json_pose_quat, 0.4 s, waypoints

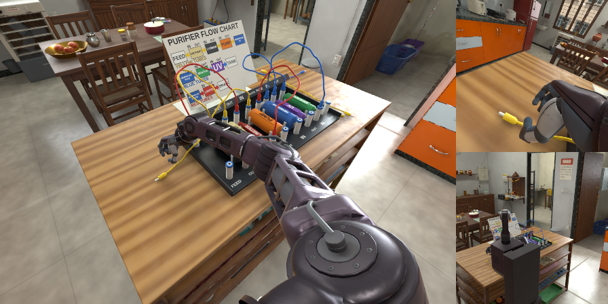R 623 -214 68, -6 40 -92, 99 10 -2, 15, tips 14 20 91, 14 59 91, 5 36 62, -8 34 55, -18 32 51. Base. Head -41 46. Camera 112 -56 609, 53 -46 -72, -65 -76 0
{"arm": {"position": [0.623, -0.214, 0.068], "rotation": [0.157, -0.659, -0.724, -0.130], "gripper": 0.015, "thumb": [0.014, 0.020, 0.091], "index": [0.014, 0.059, 0.091], "middle": [0.005, 0.036, 0.062], "ring": [-0.008, 0.034, 0.055], "little": [-0.018, 0.032, 0.051]}, "base": [0.000, 0.000, 0.000], "head": [-0.712, 0.798]}

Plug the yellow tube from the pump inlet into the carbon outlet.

{"arm": {"position": [0.623, -0.214, 0.043], "rotation": [0.156, -0.659, -0.724, -0.130], "thumb": [0.014, 0.019, 0.090]}, "head": [-0.711, 0.798]}
